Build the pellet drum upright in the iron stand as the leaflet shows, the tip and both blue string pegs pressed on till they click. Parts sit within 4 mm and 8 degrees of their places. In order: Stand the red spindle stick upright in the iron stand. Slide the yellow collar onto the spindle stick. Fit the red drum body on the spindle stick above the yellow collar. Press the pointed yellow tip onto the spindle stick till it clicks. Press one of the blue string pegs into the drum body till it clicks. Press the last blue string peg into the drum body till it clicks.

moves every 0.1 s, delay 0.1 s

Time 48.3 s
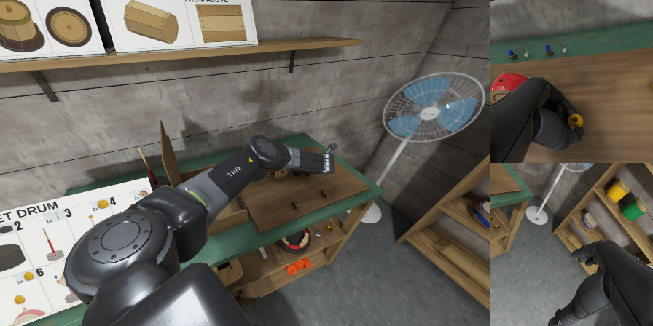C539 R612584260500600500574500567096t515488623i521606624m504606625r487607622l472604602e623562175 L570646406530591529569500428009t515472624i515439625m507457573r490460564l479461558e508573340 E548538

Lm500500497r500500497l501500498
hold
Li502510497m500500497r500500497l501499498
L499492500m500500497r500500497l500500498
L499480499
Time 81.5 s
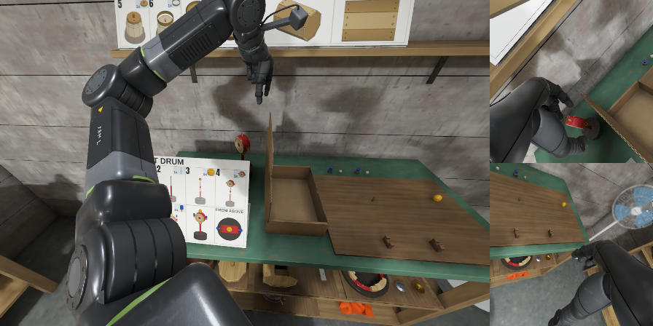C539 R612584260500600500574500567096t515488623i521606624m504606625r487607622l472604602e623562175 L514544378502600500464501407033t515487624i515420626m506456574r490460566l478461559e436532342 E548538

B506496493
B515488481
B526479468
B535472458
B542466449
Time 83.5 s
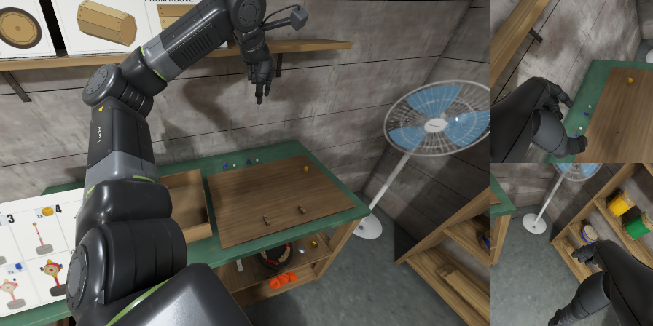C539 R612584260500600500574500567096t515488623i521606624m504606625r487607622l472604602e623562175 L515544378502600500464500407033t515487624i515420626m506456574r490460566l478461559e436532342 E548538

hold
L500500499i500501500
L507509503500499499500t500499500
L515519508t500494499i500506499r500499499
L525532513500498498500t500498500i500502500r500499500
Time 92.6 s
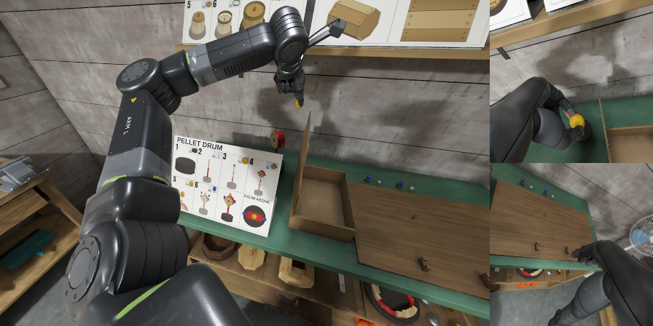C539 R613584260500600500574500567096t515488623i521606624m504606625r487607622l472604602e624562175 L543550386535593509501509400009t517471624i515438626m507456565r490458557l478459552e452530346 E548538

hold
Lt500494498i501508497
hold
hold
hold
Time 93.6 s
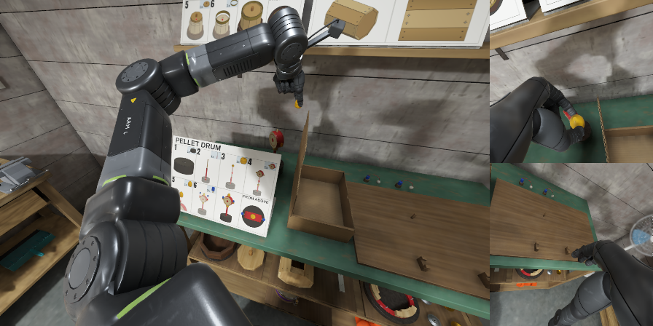C539 R612584260500600500574500567096t515488623i521606624m504606625r487607622l472604602e623562175 L543552387535593509500509400009t516472624i515439625m507456565r490458557l478459552e450531346 E548538

L491538529501508500500
L490541535500510500500t499492498i501506499
L490539539499512500500
L491534542498514501500e500512503
L492530545497516501500
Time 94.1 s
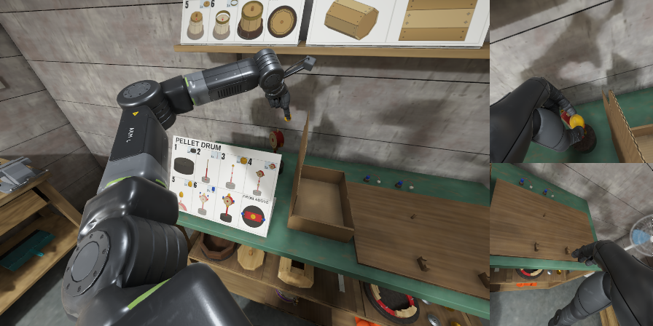C539 R612584260500600500574500567096t515488623i521606624m504606625r487607622l472604602e623562175 L539570402535594504486509401009t515471624i515438626m507456565r490458557l478459552e445541348 E548538

L494525544497516501500
L494523539497514501500
L497519526498509501500
L498516514499505500500
L500508505
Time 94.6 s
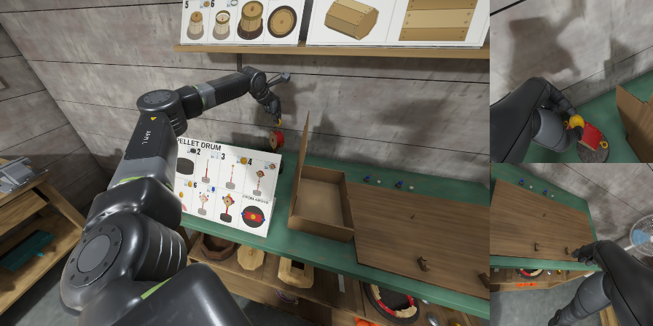C539 R612584260500600500574500567096t515488623i521606624m504606625r487607622l472604602e623562175 L536583420532594491464503407009t515471624i516438626m507456565r490458557l478459552e452546350 E548538

L499502501
hold
hold
hold
L500500498
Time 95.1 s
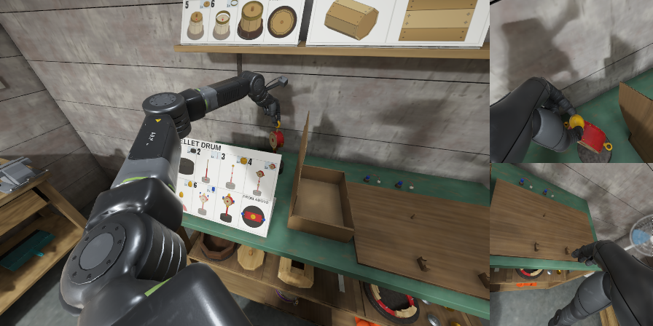C539 R612584260500600500574500567096t515488623i521606624m504606625r487607622l472604602e623562175 L536587423532594489461503408009t515471624i516438626m507456565r490458557l478459552e454548351 E548538

L500502497
L500503497499500500500
L500504498
L500504498
L500504498t502494499i501508498
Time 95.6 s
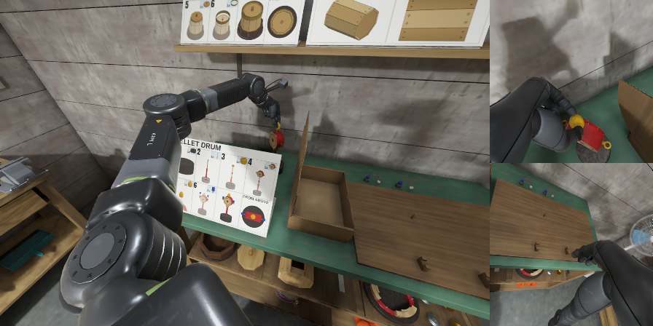C539 R612584260500600500574500567096t515488623i521606624m504606625r487607622l472604602e623562175 L536589422532594488461502408009t515471624i516438626m507456565r490458557l478459552e454548351 E548538

L500503498
hold
hold
L499500499
Lt500492498i501507498
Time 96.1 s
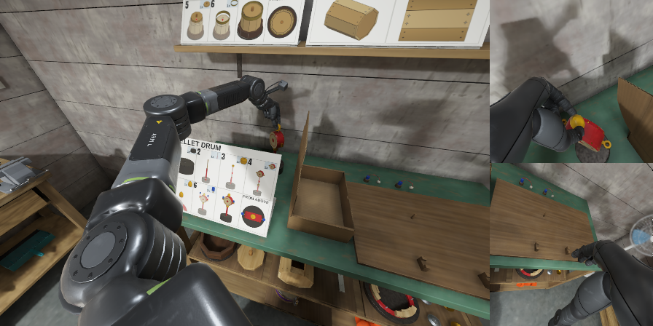C539 R612584260500600500574500567096t515488623i521606624m504606625r487607622l472604602e623562175 L536590422532594489462502408009t516472624i516439626m507456565r490458557l478459552e454549351 E548538

hold
hold
L500500499t500487497i502513496r500500501
L500501499t501478493i504521492
L500503499t501475491i504524490m500499499r499500499
L500505499t502474491i504526489l500499499
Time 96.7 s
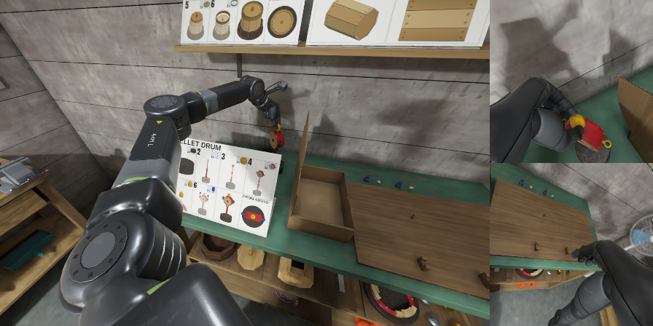C539 R612584260500600500574500567096t515488623i521606624m504606625r487607622l472604602e623562175 L536590422532594489462502408008t516470624i518439626m507456565r490458558l478459552e454549351 E548538

L500507499t502475491m500499498
L500508499t505476491r500499499
L499509499t506475491i504525489
L499511499
L499513499
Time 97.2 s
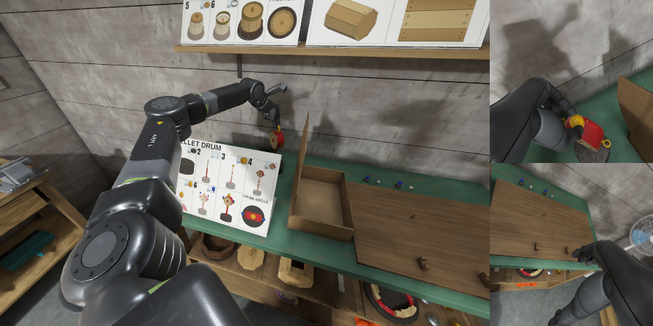C539 R612584261500600500574500567096t515488623i521606624m504606625r487607622l472604602e623562175 L536592423533594489462503408008t516470624i515439625m507455563r490457556l478458551e454550351 E548538

L499514500
L499513500t500475491
L499515500
L499517500
L500500501500500500500
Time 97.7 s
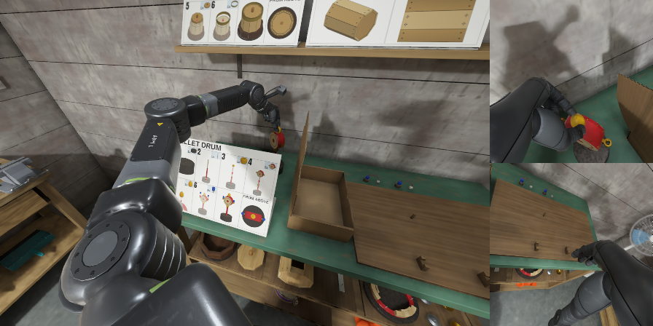C539 R612584261500600500574500567096t515488623i521606624m504606625r487607622l472604602e623562176 L536593423534593489462503408008t519470624i516440625m507455563r490457556l478458551e453551352 E548538

L499500501499500501500
hold
hold
hold
hold
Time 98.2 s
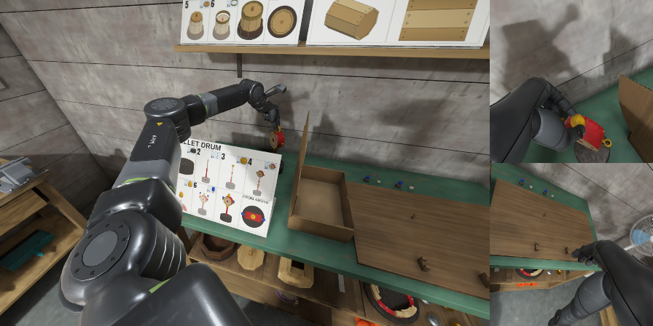C539 R612584260500600500574500567096t515488623i521606624m504606625r487607622l472604602e623562175 L536593423534593489462503408008t518470624i516440625m507455563r490457556l478458551e453551351 E548538

L500502498500501501500
hold
hold
L500500499t500480494i503519493
L500496498t500493498i501507498
L501487497500499501500t500501500i500499500
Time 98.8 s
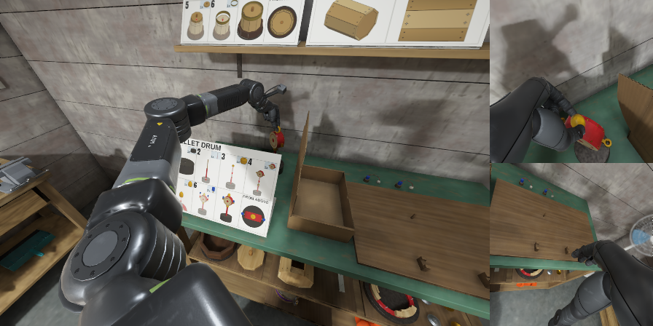C539 R612584260500600500574500567096t515488623i521606624m504606625r487607622l472604602e623562175 L536593423533594488461502408008t518471624i516440625m507455563r490457556l478458551e453551351 E548538

L502477493t500501500i500499500
L505468481501498503500t500502500i499498500
L508465468502497505500t499506500i499492500m500500502r500501502l500501501
L511463459503496507500t498510500i499487500m500502507r500502506l501503503
L511464458502496507500t498508500i500489500m500501504r500501503l500501503e499480496
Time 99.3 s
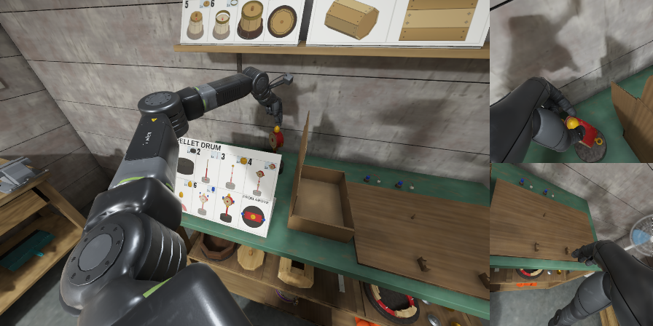C539 R612584260500600500574500567096t515488623i521606624m504606625r487607622l472604602e623562174 L537582416529595490463502407012t518473624i515437625m507455563r490457557l478458552e452546350 E548538

L511464459502496506500t498505500i500493500m500501507r500503504l501501505e502478496
L510463461501496505500m499500506r500502504e505478496
L510461461500496505500l501501504e509478496
L509461463500497505500e513478496
L509463466500498504500m500500501r500500502e512479495
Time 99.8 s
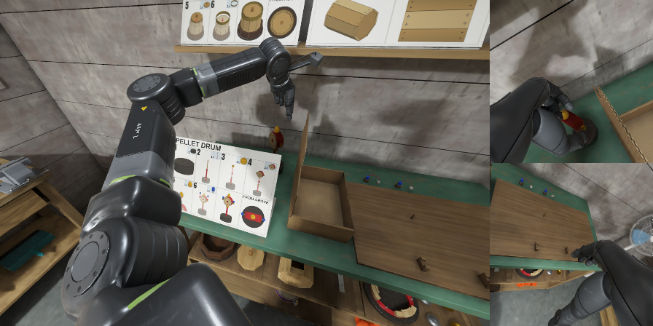C539 R612584260500600500574500567096t515488623i521606624m504606625r487607622l472604602e623563175 L542567399522598495470502405024t516481624i515426625m506456572r490461563l478460557e452536348 E548538

L508468471500498504500r500499501l500500501
L506475477500498503500r500499501
L503483484
L501490492
L500496497
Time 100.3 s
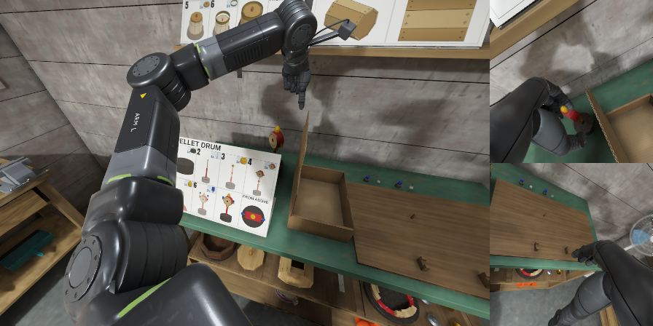C539 R612584260500600500574500567096t515488623i521606624m504606625r487607622l472604602e623562175 L545551384516599496474501403025t516481624i515426625m506457574r490460566l478461559e457528346 E548538

hold
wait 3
L499499499
L498499499
hold
hold
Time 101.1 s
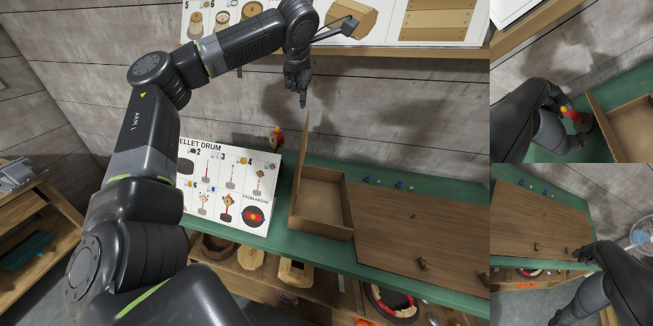C539 R612584260500600500574500567096t515488623i521606624m504606625r487607622l472604602e623562175 L546550384515599496474500404025t516481624i515426625m506457574r490460566l478461559e457527346 E548538

hold
B501499499
B505495494
B513486485
B523475475
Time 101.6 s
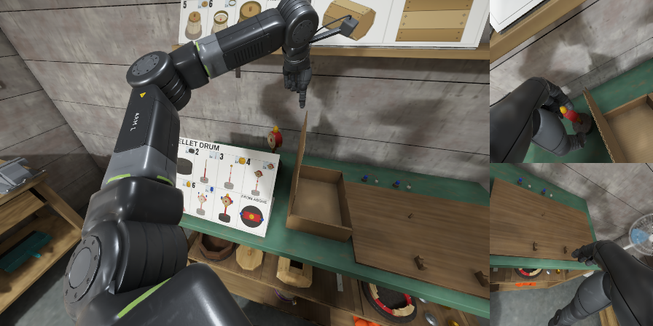C539 R613584260500600500574500567096t515488623i521606624m504606625r487607622l472604602e624562175 L546550384516599496474500404025t516481624i515426625m506457574r490460566l478461559e457527346 E548538

B531466466
B536459459
B539455455
B541454454
B539456456
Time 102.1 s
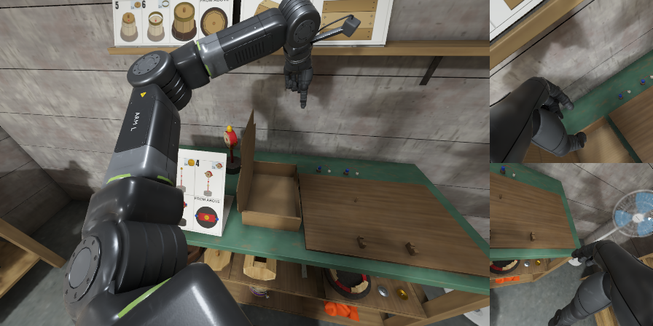C539 R612584260500600500574500567096t515488623i521606624m504606625r487607622l472604602e620562176 L546550383515599496474500404025t516481624i515426625m506457574r490460566l478461559e452527345 E548538

B535460460
B529467467
B521476476
B512487486
hold
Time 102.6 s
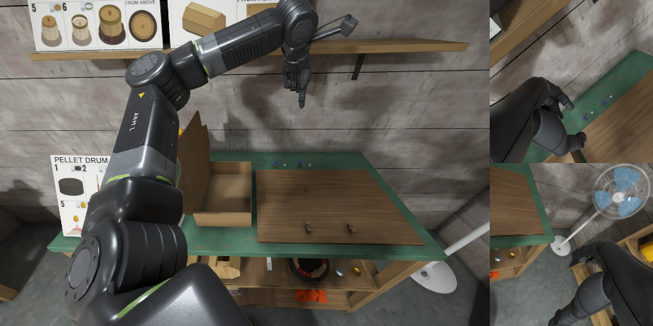C539 R611585260499600500574501567096t515488623i521606624m504606625r487607622l472604602e620562176 L544550383515599496474500403025t516481624i515426625m506457574r490460566l478461559e453527346 E548538

hold
hold
hold
L505500498500500501500
hold
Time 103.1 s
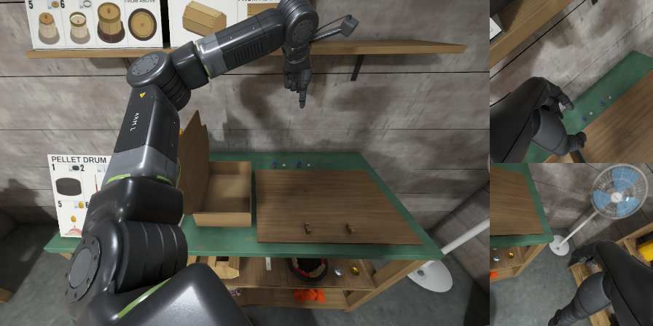C539 R612584260500600500574500567096t515488623i521606624m504606625r487607622l472604602e624562175 L545550383516599496474500404025t516481624i515426625m506457574r490460566l478461559e458527346 E548538

hold
hold
hold
L500509505500498502500t499496500i500504500
L503521512500497505500t500494499i501506499
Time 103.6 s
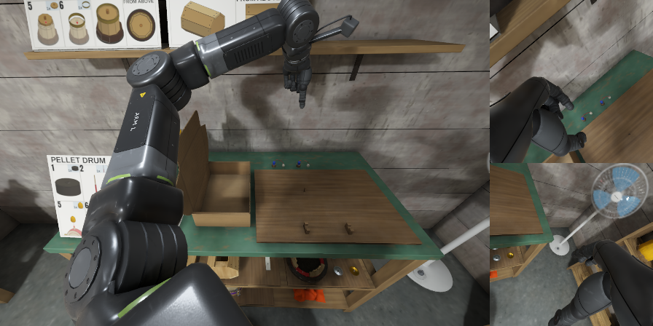C539 R612584260500600500574500567096t515488623i521606624m504606625r487607622l472604602e623562175 L545550384515599496474500403025t516481624i515426625m506457574r490460566l478461559e458527346 E548538

L506535519499495509500t500498500i500501500
L507543524499494511500t500496500i500504500
L506549527499493511500t501488498i501511498m500500498r500500498l501500498e527510504
L503550528500493510500t500498500i500502500m500500501r500500501l501500500e526512504
L500550528501494509500t499503501i499497501m500500501r500500501e524515504
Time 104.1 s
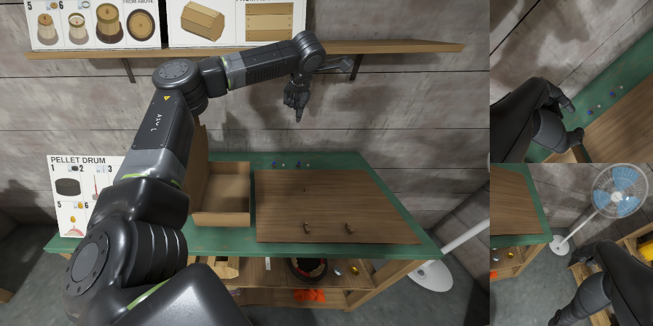C539 R612584260500600500574500567096t515488623i521606624m504606625r487607622l472604602e623562175 L547570395500600495484495401010t516471623i516435624m506457573r490460565l479461559e467531348 E548538

L499549527501495507500t499507501l500500501e522517504
L496549526501496506500
L494549527501496504500i500499500
L492550526502497503500
L490550526503498502500
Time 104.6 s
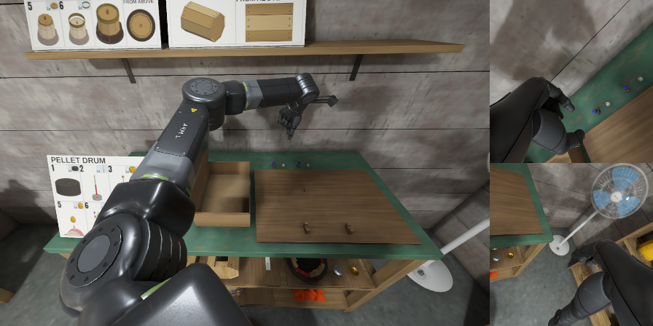C539 R612584260500600500574500567096t515488623i521606624m504606625r487607622l472604602e623562175 L546596409489599495492494400018t515477624i515429626m506457574r490460566l479461560e478540350 E548538

L488549526503499501500
L487549525503499500500e507525502
L487549524503499499500e508525501
L488548522503500499500e510526500
L490547519502500499500
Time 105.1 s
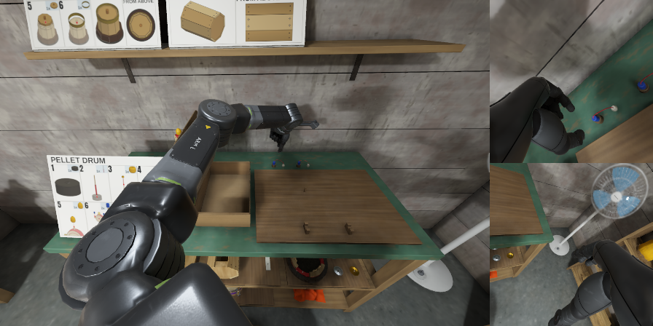C539 R612584260500600500574500567096t515488623i521606624m504606625r487607622l472604602e623562175 L541618420487599498494497400019t515477624i515429626m506457574r490460566l479461560e482553351 E548538

R500499499 L492543514502500499500
L496534507
L498523503
L500510500
hold
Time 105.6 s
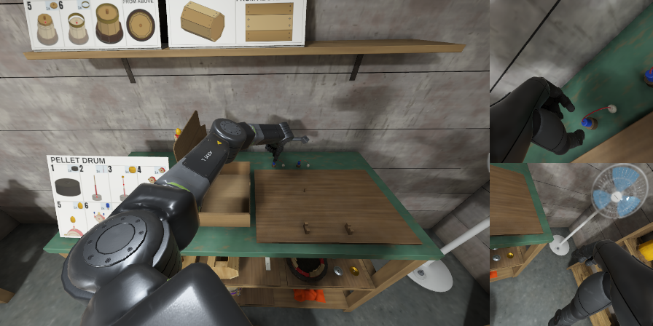C539 R612584260500600500574500567096t515488623i521606624m504606625r487607622l472604602e623562174 L537639427488599500494499400019t515477624i515429626m506457574r490460566l479461560e487565350 E548538

hold
L499506498t500498501i500504500
L499513498t500496501i500506500
L500516498t500495500i500506500
L500512499t500494500i500506500
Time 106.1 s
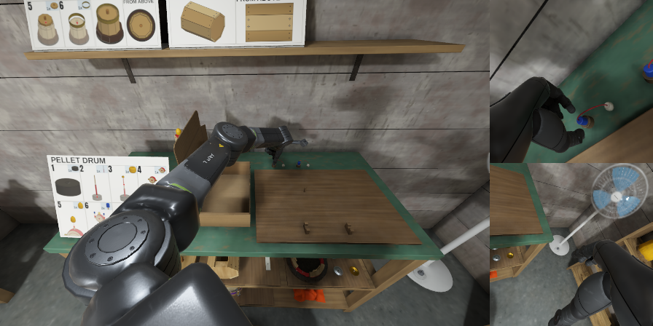C539 R612584260500600500574500567096t515488623i521606624m504606625r487607622l472604602e623562175 L537643427488599500495500400014t515474625i515433626m506457574r490460566l479461560e488568349 E548538

L500507499t500494500i500506500
Lt500495500i500506500
Lt500494500i501507500
Lt500494500i501507500
Lt500498499i500503499
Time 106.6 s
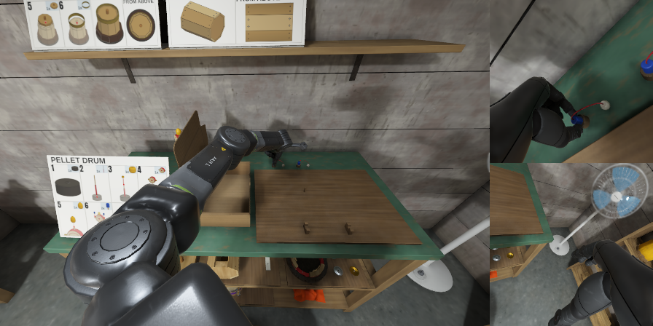C539 R612584260500600500574500567096t515488623i521606624m504606625r487607622l472604602e623562175 L537646427488599500494500400003t515467625i516441626m506457574r490460566l479461560e489570349 E548538

Lt501495498i501506498m500500499r500500499
Lt501490497i502510496m500500497r500500497l500500497
Lt501488496i502511496l501500497
Li502511496m500500497r500500497
Lm500500497r500500497l501499498
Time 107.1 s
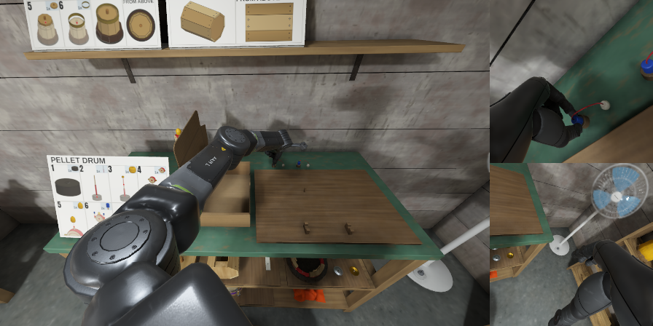C539 R612584260500600500574500567096t515488623i521606624m504606625r487607622l472604602e623562175 L537646427488599500494500400001t515466624i516443626m506456572r490460564l479461557e489570349 E548538

Lm500500497l500500498
L499492499t501488497i501512496m500500497r500500497l500500498
L499482498t502488497m500500497r500500497l500500498
L500467497i502513496m500500497l500499498
L500453495500500501500t502488496m500500497r500499497l500499498e487470505
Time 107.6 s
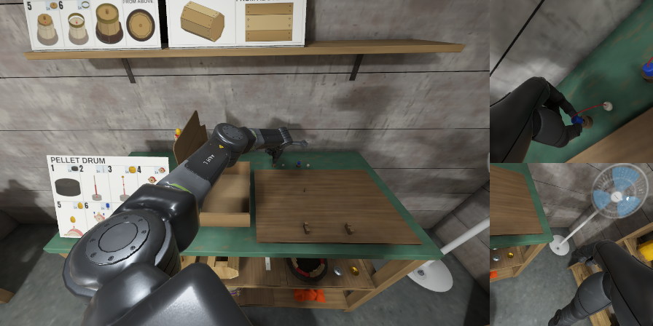C539 R612584260500600500574500567096t515488623i521606624m504606625r487607622l472604602e623562174 L537642427488599500494500400001t515466624i516443626m506456567r490460559l479460554e488568349 E548538

L499445490499500503500e488466505
L499444483498500506500m500500497l500499498e489466502
L499446478498501507500e490468501
L500446476498501508500m500499498r500499499e492469499
L498446475498502508500e494469498
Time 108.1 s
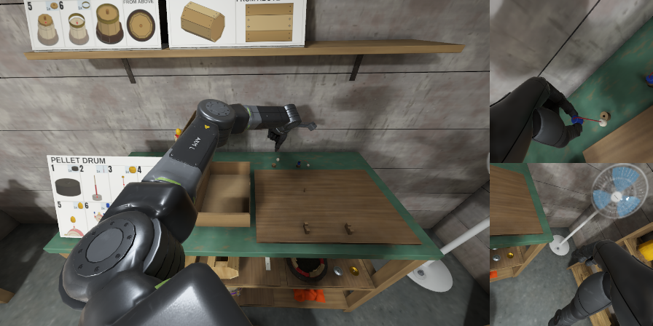C539 R612584260500600500574500567096t515488623i521606624m504606625r487607622l472604602e623563175 L537616420481598499494498400001t515466624i517443626m506456563r490459557l478459551e481553351 E548538

L496447475497503507500
L492448475498504505500r499498499
L488447475499505504500
L483448475500507502500
L479449476500509501500e466479495
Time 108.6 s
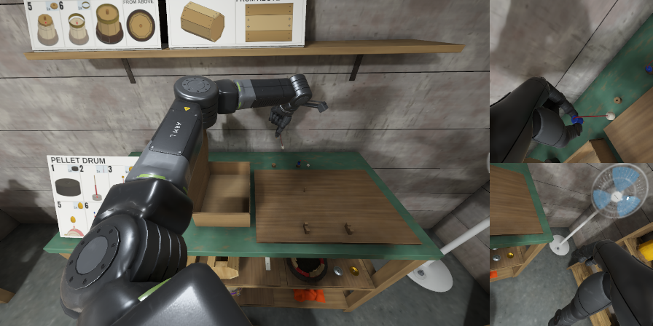C539 R612584260500600500574500567096t515488623i521606624m504606625r487607622l472604602e623562175 L533590408472596499488495401002t515466624i517443626m506455563r490457556l478459551e473539350 E548538

L476451477500510500500e461482493
L473452477501511498500
L470453478501512497500
L468454478502514496500
L467455479502514495500
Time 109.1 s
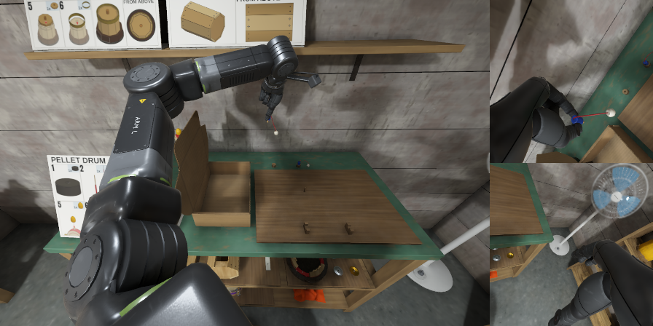C539 R612584260500600500574500567096t515488623i521606624m504606625r487607622l472604602e623562175 L521567398476597506469498405002t515466624i517443626m506455563r490457556l478459551e453532347 E548538

L466455479502514495500
L466455479502514495500
L467455478502515495500e467508488
L468457479502514495500e472506488
L471461481502512496500
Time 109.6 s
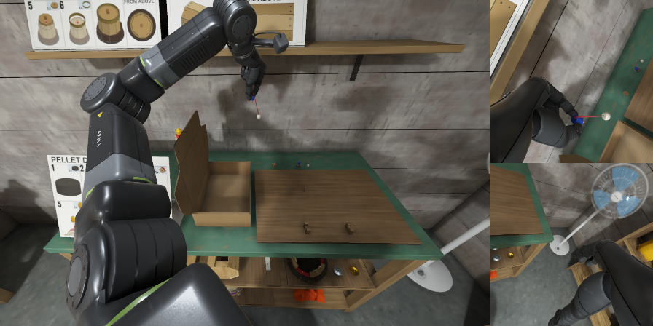C539 R612584260500600500574500567096t515488623i521606624m504606625r487607622l472604602e623562175 L505545388487598515447507415002t515466624i517443626m506455563r490457556l478459551e433536342 E548538

L477469485501509497500
L484477490501507498500t503488496
L491487494500504499500
L497494497
hold
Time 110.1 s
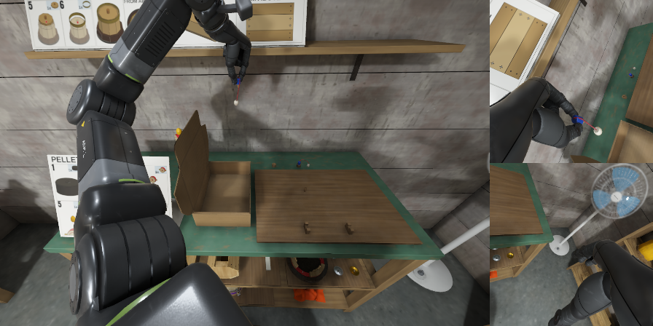C539 R612584260500600500574500567096t515488623i521606624m504606625r487607622l472604602e623562175 L496533383494598519437511423002t516466624i517443626m506455563r490457556l478459551e426538338 E548538

hold
hold
hold
hold
hold
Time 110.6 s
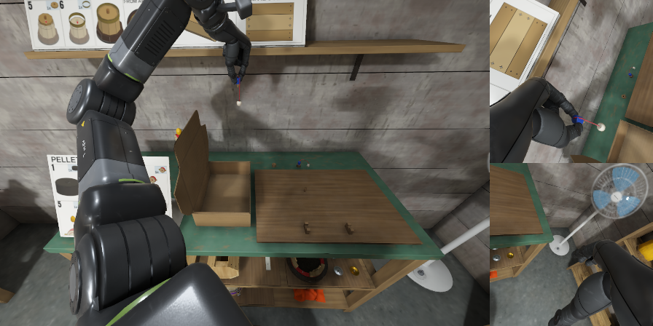C539 R612584260500600500574500567096t515488623i521606624m504606625r487607622l472604602e623562175 L496533383494598518437510423002t516466624i517443626m506455563r490457556l478459551e426538338 E548538

L502499499
hold
hold
hold
hold
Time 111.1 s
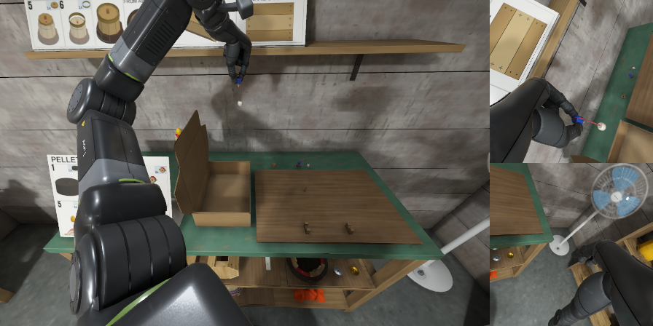C539 R612584260500600500574500567096t515488623i521606624m504606625r487607622l472604602e623562175 L496533383494598518437510423002t516466624i517443626m506455563r490457556l478459551e426537338 E548538

hold
hold
hold
B499502502
B495510514
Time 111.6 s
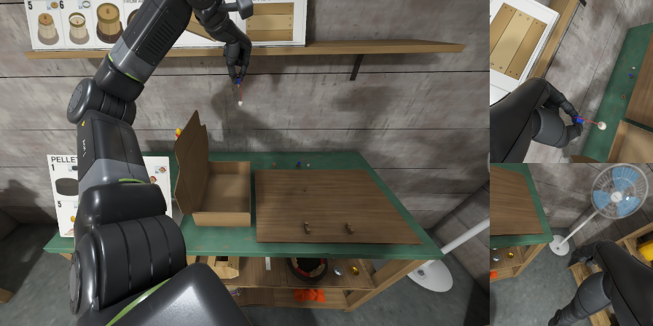C539 R612584260500600500574500567096t515488623i521606624m504606625r487607622l472604602e623562175 L496533383494598518437510423002t516466624i517443626m506455563r490457556l478459551e426537338 E548538

L499499500 B489523532
B484534546
B483537550
B484533545
B490522530
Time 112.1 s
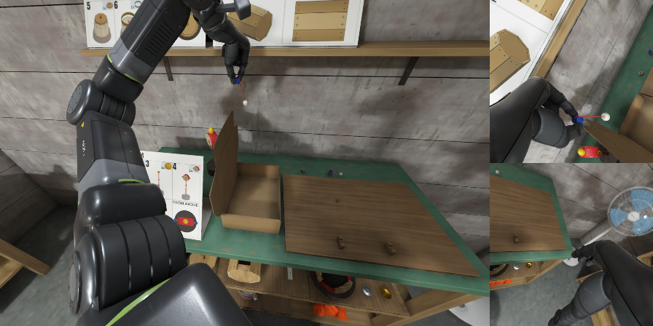C539 R612583261500600500574500567096t515488623i521606624m504606625r487607622l472604602e625562172 L496534383494598518437510423002t516466624i517443626m506455563r490457556l478459551e430538338 E548538

Lt501489497
hold
hold
hold
hold
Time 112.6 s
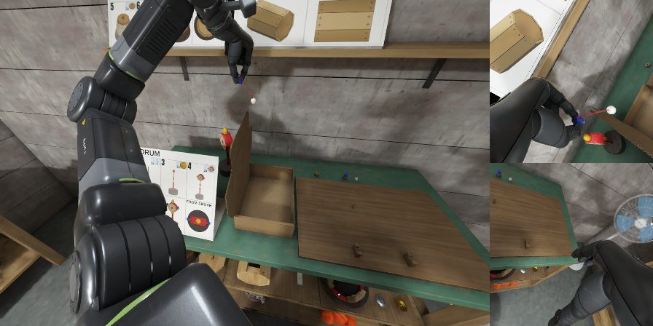C539 R613585260499600500574500567096t515488623i521606624m504606625r487607622l472604602e621563174 L497532382493598519437510423002t516466624i517443626m506455563r490457556l478459551e425537339 E548538

hold
hold
hold
hold
hold
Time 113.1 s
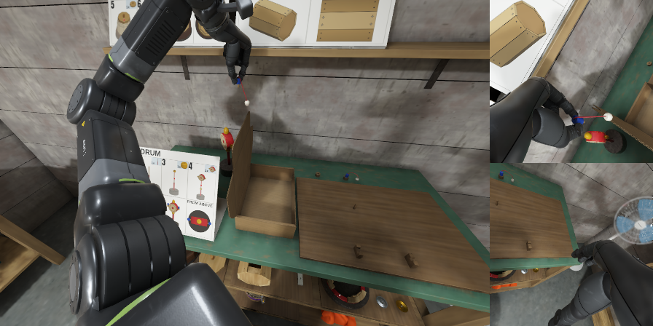C539 R612584260500600500574500567096t515488623i521606624m504606625r487607622l472604602e624562175 L496533383494598518437510423002t516466624i517443626m506455563r490457556l478459551e427538338 E548538

hold
hold
hold
hold
hold
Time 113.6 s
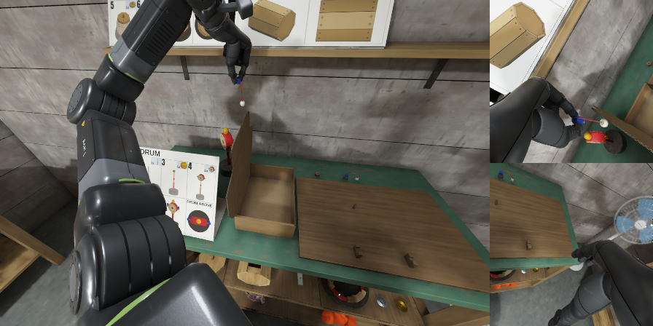C539 R612584260500600500574500567096t515488623i521606624m504606625r487607622l472604602e623562175 L496533383494598518437510423002t516466624i517443626m506455563r490457556l478459551e426537338 E548538

hold
hold
hold
hold
hold
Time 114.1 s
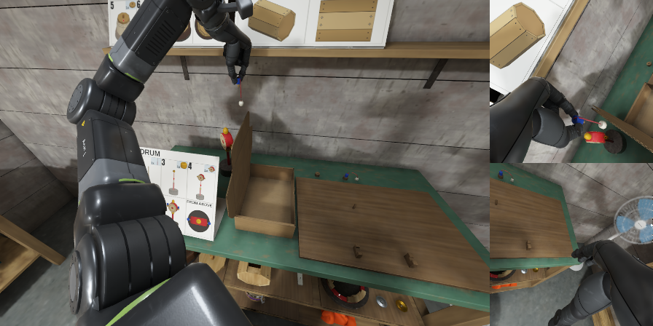C539 R612584260500600500574500567096t515488623i521606624m504606625r487607622l472604602e623562175 L496533383494598518437510423002t516466624i517443626m506455563r490457556l478459551e426537338 E548538

L492506505499504500500
L483515512498508500500
L475528519497513500500
L472538522497515500500
L473546522497515500500
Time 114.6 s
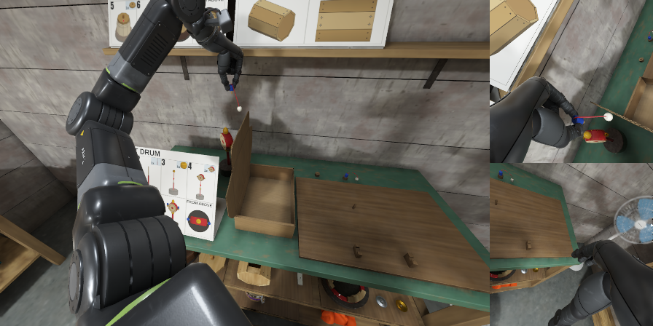C539 R612584260500600500574500567096t515488623i521606624m504606625r487607622l472604602e623562175 L489541388496599516428508431002t516466624i517443626m506455563r490457556l478459551e422544338 E548538

L477550519497514500500
L482552517497512500500
L485554515498511500500
L487555514499511501500
L488555514499511501500
